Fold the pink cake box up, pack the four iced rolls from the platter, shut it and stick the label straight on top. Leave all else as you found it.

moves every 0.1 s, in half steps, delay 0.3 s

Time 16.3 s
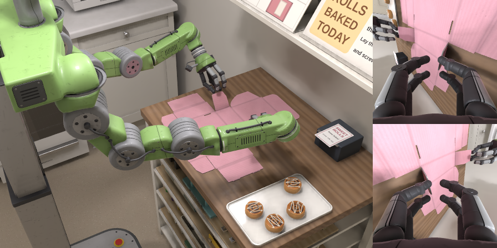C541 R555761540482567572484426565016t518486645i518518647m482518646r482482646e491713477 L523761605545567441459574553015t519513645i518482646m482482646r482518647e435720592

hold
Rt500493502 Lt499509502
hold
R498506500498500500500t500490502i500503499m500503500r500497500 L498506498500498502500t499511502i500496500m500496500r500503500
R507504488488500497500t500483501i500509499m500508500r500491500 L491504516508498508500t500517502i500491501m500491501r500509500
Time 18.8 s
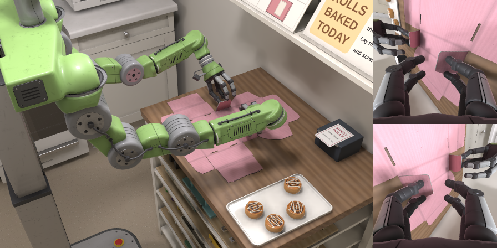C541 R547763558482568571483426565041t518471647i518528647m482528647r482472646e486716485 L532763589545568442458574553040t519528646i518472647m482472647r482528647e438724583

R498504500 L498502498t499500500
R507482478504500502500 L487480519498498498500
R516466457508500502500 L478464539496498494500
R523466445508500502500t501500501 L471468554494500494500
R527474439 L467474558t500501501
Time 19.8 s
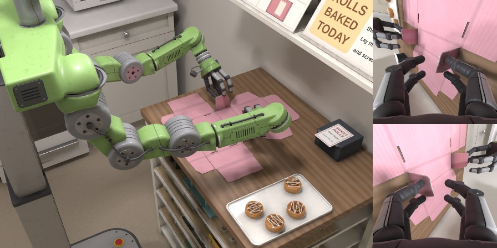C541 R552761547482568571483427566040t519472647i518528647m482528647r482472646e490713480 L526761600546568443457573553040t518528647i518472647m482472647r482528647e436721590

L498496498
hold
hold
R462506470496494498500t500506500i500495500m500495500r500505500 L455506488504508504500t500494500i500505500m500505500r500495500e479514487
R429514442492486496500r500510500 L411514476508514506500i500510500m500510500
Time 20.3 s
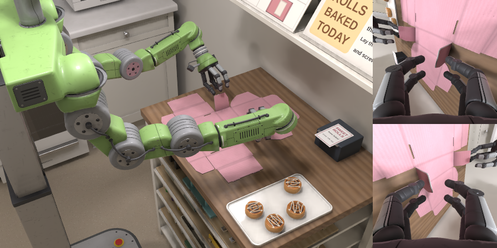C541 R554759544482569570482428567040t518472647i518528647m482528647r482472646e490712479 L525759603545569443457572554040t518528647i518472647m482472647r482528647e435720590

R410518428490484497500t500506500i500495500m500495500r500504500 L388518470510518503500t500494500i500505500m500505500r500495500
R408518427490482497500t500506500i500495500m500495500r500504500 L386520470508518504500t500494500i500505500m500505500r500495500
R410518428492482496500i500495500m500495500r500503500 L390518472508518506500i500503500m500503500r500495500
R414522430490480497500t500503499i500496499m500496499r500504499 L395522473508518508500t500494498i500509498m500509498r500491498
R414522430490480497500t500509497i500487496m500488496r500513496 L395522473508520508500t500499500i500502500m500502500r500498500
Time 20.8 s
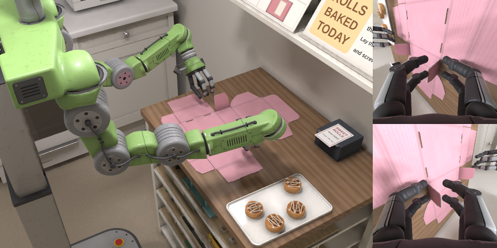C541 R537763530478574563473433569027t518479647i518522647m482522647r482478646e476718473 L504763598537574444462567563026t518521647i518479647m482479647r482522647e423729583

R416520430490482499500t500502499i500498499m500498499r500501499 L397522473508518508500
R425522440492484498500t500498501i500501501m500501501r500499501 L409520475506516506500r500502501
R440522453494486498500 L425522478504514504500
R452526466494490500500 L445524481504512504500
R465528476494492500500r500499501 L461528486502508504500
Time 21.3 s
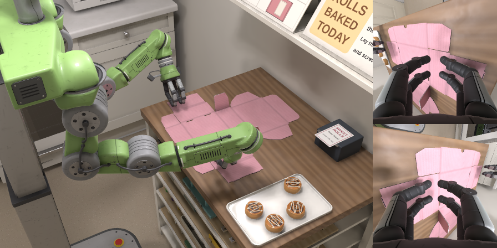C541 R516769513472580553461440570015t518485646i518515645m482516645r482484645e457722467 L477769591525580446468560574019t518518647i518483646m482483646r482518647e407734572

R479528489 L479528489
R490526501 L494528492500502502500
R494516506 L501516490
R494504508 L503504488
R493502510 L503502486
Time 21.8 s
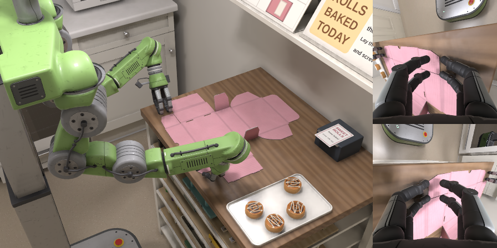C541 R508776508469582549457443569020t518482647i518518647m482518646r482482647e451724465 L468776588520582446472557577019t518518647i518482646m482482646r482518647e402737568

R493500512 L503502488t500502500
R493498510 L503498490
R494496506 L502496492r500498500
R496490504r500504499 L502490494r500496500
R496484504r500506499 L500484496r500495499
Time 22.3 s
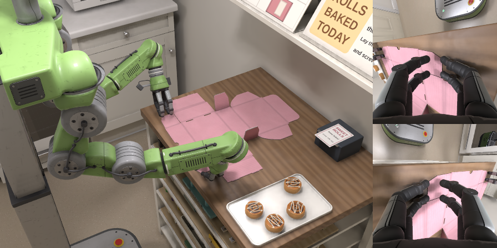C541 R507776509470582548456443570020t519482647i518518647m482518646r482478647e450725466 L469776586520583447471556577020t518518647i518482646m482482646r482521647e402737567

R496478502506498502500r500508498 L500476494496500496500r500493498
R494472502510498505500r500509498 L500472492490500497500r500492498
R492466508514500509500r500510498e512494499 L501466490484502495500r500490497
R493462514519500511500r500511497 L505462486480502491500r500489497
R489464519521498513500r500512497 L509464480475500489500r500487497
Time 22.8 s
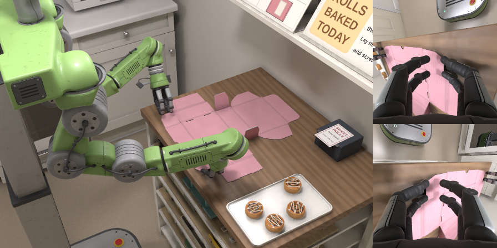C541 R507771510468580550457440568020t519482647i518518647m482518646r482476648e451722465 L470771586521581445472559576020t518519646i518482646m482482646r482524648e402734567

R487470523521498515500r500513497e512498499 L511470475476500491500r500487497
R487480523517498511500 L511478475482502495500r500491499
R489486519r500503500 L509484478490502497500
R493490510504500504500r500497501 Lt500499500r500503501
Rr500494502 Lr500506502
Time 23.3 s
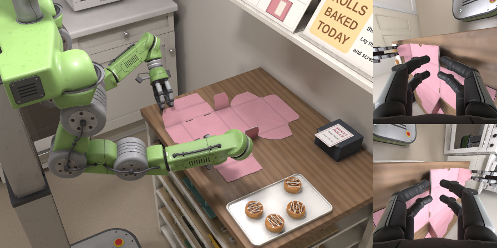C541 R505763515461568562463427558020t519482647i518518647m482518646r482489644e453721465 L472763581526569432476573564020t518519646i518482646m482482646r482511644e403728569

Rr500493502 L500500496498500500500r500507502
hold
Rr500496501 Lt501501501r500506501
R498500496498500498500t500497500i500503500m500503500r500493501 L498500500502500500500t501504501i500497500m500497500r500509502
R503498482490500493500t500491499i500508500m500508500r500485501 L489498517510500503500t501510501i500491500m500491500r500517502
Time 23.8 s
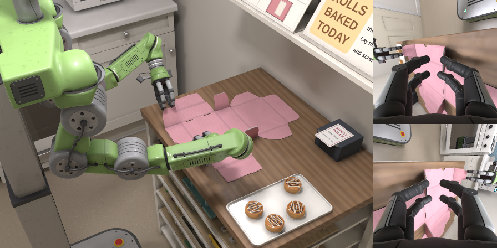C541 R504761516460567563464426557020t518482647i518518647m482518646r482485646e453721465 L473761580525567430477574563019t518518646i518482646m482482646r482514645e403728569

R508502470481502489500t500488499i500510500m500510500r500482501 L478502531520500507500t500512500i500490500m500490500r500519501
R514542461477502485500t500490499r500484500e496500500 L476542537527500511500t500510499r500516500e496500496
R512584463475500483500t500497500r500496500e498500500 L480582533529500511500t499503499r500504499e496522492
R503574488483500489500t500502500r500503500e494498500 L493572510518500507500t500498500r500497500e495528488
R493534512 L505534488508500502500r500494500
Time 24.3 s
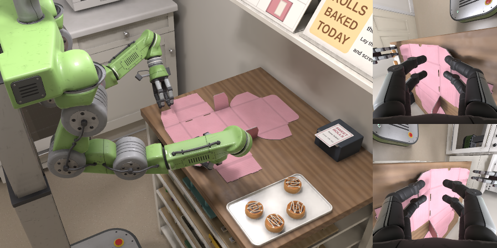C541 R506765510466576555460435565041t518470646i518526647m482526646r482469647e451720465 L469765586522576439474564572041t519530647i518473647m482473647r482532647e402727569

R485502529502500500500 L513504471500500498500t500498500
R480492531506500504500i500498500m500499500 L512492465492500496500
R485474527514500507500i500500499m500500501r500501500 L513474471484500493500
R489460521521500511500i500501500m500500501 L511460479478500491500
R489454523519500513500i500501500m500501500 L511454477480500493500
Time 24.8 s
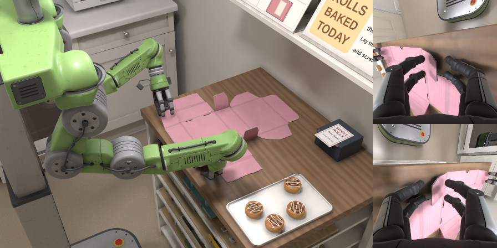C541 R505774513468580551457440568040t518472646i518528647m482528646r482471647e449720466 L470774583520580444473560575040t519528647i518472647m482472647r482528647e401731566

R484456531515500511500 L514456467484500495500
R478462539512500507500 L518464457488500495500
R474474545510500505500 L520474453490500497500
R472488547 L522486451494500498500
R472500549m500499500 L523498449
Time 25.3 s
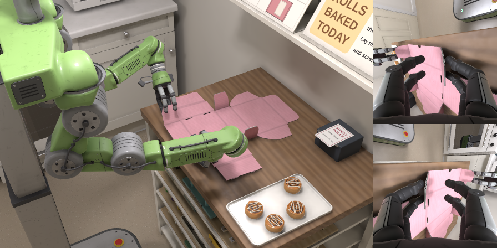C541 R501763521461569561464428558040t518472646i518528646m482528647r482471647e450717466 L475763575525569432476572565040t519528647i518472647m482472647r482529647e402726566

R474510549500500500500r500504499 L523512449r500496499
R478520543498500498500 L522522455502500500500r500495499
R482526535496500496500r500504499 L516526463506500502500
R483528527494500494500 L511528471508500502500
R489520515 L505520484
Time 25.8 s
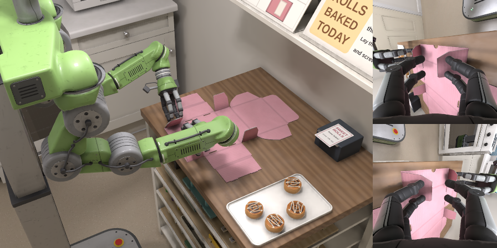C541 R495764534461568562464427558040t518472646i518528646m482528647r482472646e447719468 L481764562525568431477573564040t519528647i518472647m482472647r482528646e402729562

R496506502r500500501 L500506496
R507484480504500502500t500500501r500499501 L489482517498500498500r500501500
R518466459506500504500r500498501 L480466537494500498500r500502500
R525466447506500504500 L473466553492500498500r500502501
R529476440504500504500r500498500 L469476560r500502501
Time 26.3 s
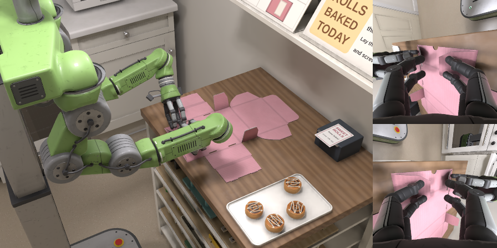C541 R494767536462570561463428559041t518472646i518528646m482528647r482474646e446720469 L482767560524570433476571566040t519528646i518472647m482472647r482526646e402731561

R529480436500500500500 L467478562502500500500
R529478438494500496500 L469478560506500502500
R518484461 L480486537
R505494486 L493494512
L498498500
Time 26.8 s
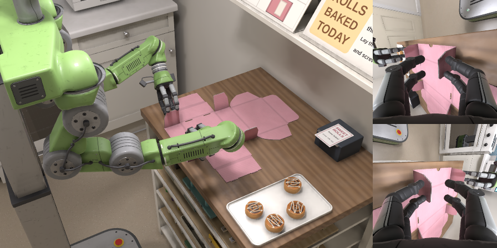C541 R501760521462569562464427558041t518472647i518528646m482528647r482472647e450717466 L474760576525569432476573565040t519528646i518472647m482472647r482528647e402724566

hold
hold
R535508482496502496500t500506500i500495500m500495500r500505500 L510510540506498502500t500495500i500505500m500505500r500494500
R574520464490506495500i500490500r500510500 L520520579510494503500t500490500i500510500m500510500e536492546
R596526459488508495500t500506500i500495500m500495500r500505500 L527524599512492505500t500495500i500505500m500505500r500494500
